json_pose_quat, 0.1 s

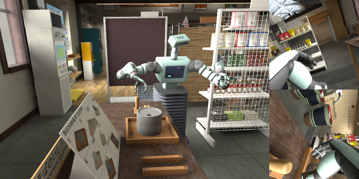R 576 -388 165, 48 -18 -86, 36 93 1, 48, tips 12 9 105, 18 69 105, 3 70 105. L 617 201 203, 44 -37 -82, -90 -25 -37, 47, tips 13 -9 104, 17 -69 105, 3 -69 105. Base. Camera 1798 -519 517, -96 7 -26, 8 100 -2
{"right": {"position": [0.576, -0.388, 0.165], "rotation": [0.261, 0.175, 0.948, -0.045], "gripper": 0.048, "thumb": [0.012, 0.009, 0.105], "index": [0.018, 0.069, 0.105], "middle": [0.003, 0.070, 0.105]}, "left": {"position": [0.617, 0.201, 0.203], "rotation": [0.001, 0.730, -0.614, 0.300], "gripper": 0.047, "thumb": [0.013, -0.009, 0.104], "index": [0.017, -0.069, 0.105], "middle": [0.003, -0.069, 0.105]}, "base": [0.000, 0.000, 0.000]}

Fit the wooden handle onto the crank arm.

{"right": {"position": [0.539, -0.396, 0.137], "rotation": [0.254, 0.175, 0.950, -0.044], "index": [0.017, 0.069, 0.105]}, "left": {"rotation": [0.000, 0.730, -0.614, 0.300], "thumb": [0.013, -0.009, 0.105], "index": [0.018, -0.069, 0.105]}}
